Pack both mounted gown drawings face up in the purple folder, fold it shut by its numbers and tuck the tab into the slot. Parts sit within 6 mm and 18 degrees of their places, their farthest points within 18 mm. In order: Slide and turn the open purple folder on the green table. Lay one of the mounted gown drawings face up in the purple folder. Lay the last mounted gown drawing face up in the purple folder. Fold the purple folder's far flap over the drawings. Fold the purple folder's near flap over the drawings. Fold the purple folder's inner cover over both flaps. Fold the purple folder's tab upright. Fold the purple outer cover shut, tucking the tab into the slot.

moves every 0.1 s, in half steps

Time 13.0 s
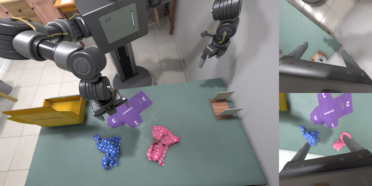C562 R459636299500600500588500548110e404555329 L582651373500600500588500548110e588566433

hold
R500494500 L500494500
R500480500e500482500 L500480500e500482500
R500464500e500464500 L500464500e500464500
R500452502e500454500 L500452502e500454500
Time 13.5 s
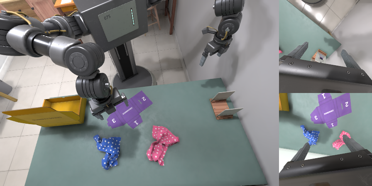C562 R459630299500600500588500548110e405550329 L582646373500600500588500548110e588562433

R498448502e500452502 L498448502e498452502
R500450500e500454502 L500450500e498454500
R500458500e500458500 L500458500e500458500
R500470500e500464496 L500470500e502464498
R500486500e500478496 L500486500e504480498
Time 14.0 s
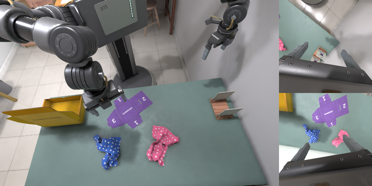C562 R459619299500600500588500548110e405539329 L582635373500600500588500548110e588550433

hold
hold
hold
hold
B500500499
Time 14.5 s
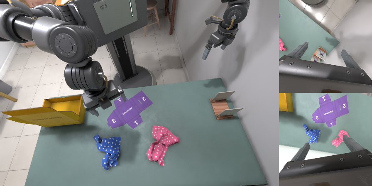C562 R459619299500600500588500548110e405538329 L582634373500600500588500548110e588549433

B500500490
B500500474
R496500498 L498500498 B500500456
L494498496 B500500445
R492502499 B500500444
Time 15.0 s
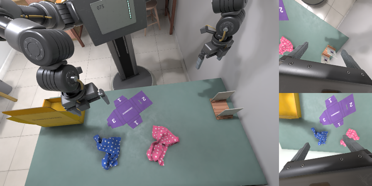C562 R437619299500600500594500535110e390538334 L569635355500600500594500535110e585549416

R496500500 B500500453
L502500502 B500500470
B500500489
R508498501 L506502504
hold
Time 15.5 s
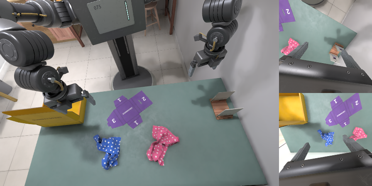C562 R426619300500600500596500528110e379538340 L562635347500600500596500528110e580549403

hold
hold
hold
B500500493
B500500478
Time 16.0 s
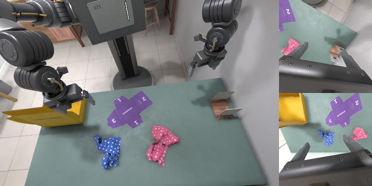C562 R425619300500600500596500527110e379538340 L561635345500600500596500527110e580549403

R498500500 B500500460
L494498496 B500500446
L492498497 B500500440
R496500500 B500500441
R500498502 B500500450
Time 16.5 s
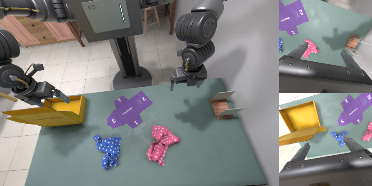C562 R393620308500600500600500507110e358538355 L535635324500600500600500507110e568549378

B500500465
B500500483
R506500500 L504500502
L506500502
hold
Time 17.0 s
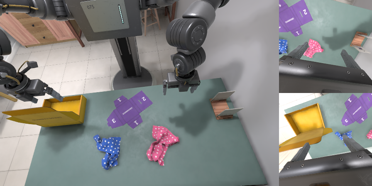C562 R387619310500600500600500503110e352538361 L530635320500600500600500503110e563549370

hold
hold
hold
hold
hold
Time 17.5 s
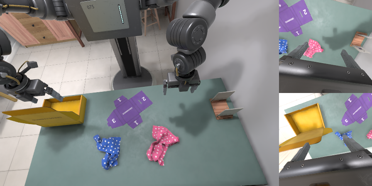C562 R387619310500600500600500503110e352538361 L530635320500600500600500503110e563549370

R514508505498492500500 L515504509496504498500
R529518510494480498497 L525508520492512497497
R545522515488462497500 L529506542487528489500
R557520520484448497497 L528502558483544481500
R556518522480438497497 L526500558486556475497
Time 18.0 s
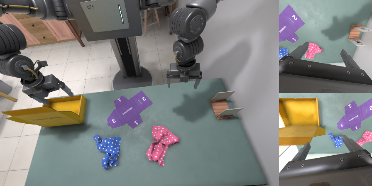C562 R398624314503600491594501534104e351539361 L537636330509599488597489478105e571549377

R554516523480434497500e492496507 L525502550492560468500e505480522
R549516519480432497497e494494506 L533508540500562464497e495480508
R547514517482434497500 L540512531508560463500
R545512517482434499497 L552518525514560465497
R545514519480434499500 L561524518520558465500
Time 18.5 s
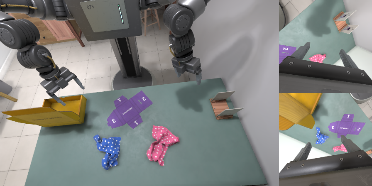C562 R411628319514596478556511582098e349539362 L548639339531593481561465429099e572546380

R545516519478432499497e494508498 L577530511524558466497
R543518519478432499500e496510496 L588534502528556470500
R543518517480434499497 L596538496531548478497
R543520517478436499500 L600540492531540484500e533534514
R543522517476434500497 L605544487530532492497e535536518
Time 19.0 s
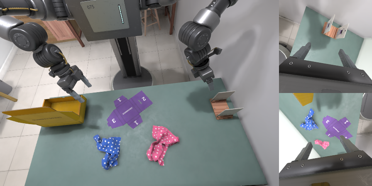C562 R423633324531591472498530595089e348542360 L573649339543590489516480403090e578554381

R543524517476434500500 L605546483528524500500e531536516
R543526517476434500497 L601552483524516504497e533554512
R543528515474436500500 L589554484521510509500e528562506
R543532515472436498497 L561552490512506507497e520556501
R541534517470438496500 L534542496504502504500e514544501
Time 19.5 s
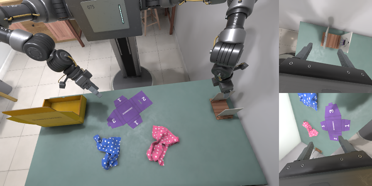C562 R435641328548584475446551567083e347552355 L595663335538593501504500400084e586568384

R539534516470438496497 L512524499500500502497e508526501
R541536515468438496500
R543538515464438496497 L498498498500500500497
R543538513464440496500e507554480
R545540513462440496497e513556479 L500500500500500500497
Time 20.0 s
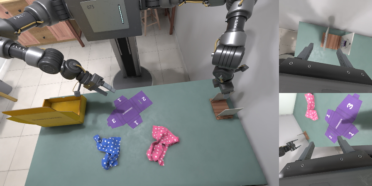C562 R447651332564575481425566509074e347567349 L596665335537593502504500400075e586571384

R543542513462442496500e515556481
R543544513462442494497e517556483 L500500500500500500497
R543542511460442495500
R543544511458442497497 L500500500500500498497
R543544511458444499500
